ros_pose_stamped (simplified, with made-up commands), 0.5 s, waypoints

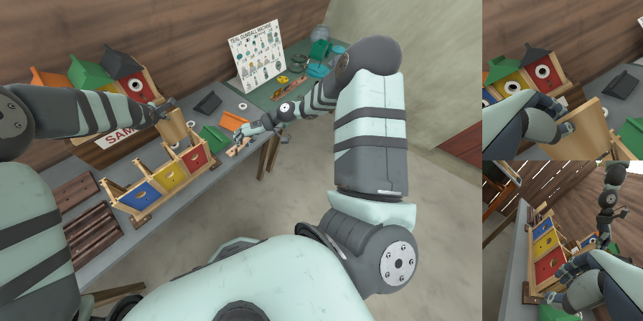R 480 -169 962, 8 33 -94, 19 92 34, 24, tips 13 21 104, 18 58 106, 3 58 105, -10 58 102. L 645 76 1037, 27 -36 -89, -91 -40 -12, 5, tips 13 -36 103, 18 -53 106, 3 -53 105, -9 -32 50. Base. Camera 118 -25 1467, 49 -19 -85, -35 -94 0
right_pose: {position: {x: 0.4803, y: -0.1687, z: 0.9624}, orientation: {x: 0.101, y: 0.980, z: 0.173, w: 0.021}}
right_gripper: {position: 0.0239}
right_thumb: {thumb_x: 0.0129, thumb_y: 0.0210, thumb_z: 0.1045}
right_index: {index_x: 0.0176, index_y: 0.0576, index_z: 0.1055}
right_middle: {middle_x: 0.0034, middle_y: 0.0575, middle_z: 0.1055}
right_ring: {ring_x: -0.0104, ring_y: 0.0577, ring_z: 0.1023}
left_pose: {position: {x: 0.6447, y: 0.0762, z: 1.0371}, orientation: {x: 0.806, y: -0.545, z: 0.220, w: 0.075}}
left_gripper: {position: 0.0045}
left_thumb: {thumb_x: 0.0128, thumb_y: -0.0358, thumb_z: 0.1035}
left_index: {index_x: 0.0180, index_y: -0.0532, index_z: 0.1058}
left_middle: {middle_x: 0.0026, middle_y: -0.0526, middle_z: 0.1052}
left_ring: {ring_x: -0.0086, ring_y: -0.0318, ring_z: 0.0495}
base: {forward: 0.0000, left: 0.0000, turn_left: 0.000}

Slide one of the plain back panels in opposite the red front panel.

right_pose: {position: {x: 0.4801, y: -0.1687, z: 0.9625}, orientation: {x: 0.101, y: 0.980, z: 0.172, w: 0.021}}
right_gripper: {position: 0.0243}
right_thumb: {thumb_x: 0.0128, thumb_y: 0.0202, thumb_z: 0.1045}
right_index: {index_x: 0.0176, index_y: 0.0576, index_z: 0.1054}
right_middle: {middle_x: 0.0034, middle_y: 0.0574, middle_z: 0.1053}
left_pose: {position: {x: 0.6440, y: 0.0758, z: 0.9707}, orientation: {x: 0.805, y: -0.545, z: 0.224, w: 0.074}}
left_gripper: {position: 0.0000}
left_thumb: {thumb_x: 0.0139, thumb_y: -0.0527, thumb_z: 0.0959}
left_index: {index_x: 0.0175, index_y: -0.0439, index_z: 0.1030}
left_middle: {middle_x: 0.0032, middle_y: -0.0453, middle_z: 0.1022}
left_ring: {ring_x: -0.0086, ring_y: -0.0319, ring_z: 0.0494}
base: {forward: 0.0000, left: 0.0001, turn_left: 0.000}
